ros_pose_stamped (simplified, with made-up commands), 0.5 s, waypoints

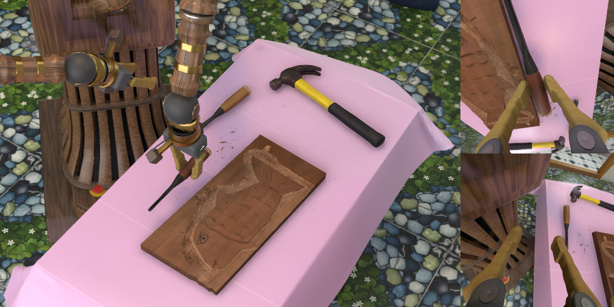R 208 62 145, -47 63 -62, 81 59 0, 55. L 450 137 76, -7 7 -100, -73 -69 0, 25. Camera 1546 -22 1386, -64 15 -75, 20 98 2
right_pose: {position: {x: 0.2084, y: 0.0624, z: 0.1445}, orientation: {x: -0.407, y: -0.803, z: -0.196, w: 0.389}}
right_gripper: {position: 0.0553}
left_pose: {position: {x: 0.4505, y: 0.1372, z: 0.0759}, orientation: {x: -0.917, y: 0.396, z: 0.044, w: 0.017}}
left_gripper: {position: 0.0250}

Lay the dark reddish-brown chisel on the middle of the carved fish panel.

right_pose: {position: {x: 0.2085, y: 0.0624, z: 0.1445}, orientation: {x: -0.407, y: -0.803, z: -0.196, w: 0.389}}
left_pose: {position: {x: 0.5031, y: 0.2411, z: 0.0648}, orientation: {x: -0.906, y: 0.420, z: 0.043, w: 0.021}}
left_gripper: {position: 0.0000}
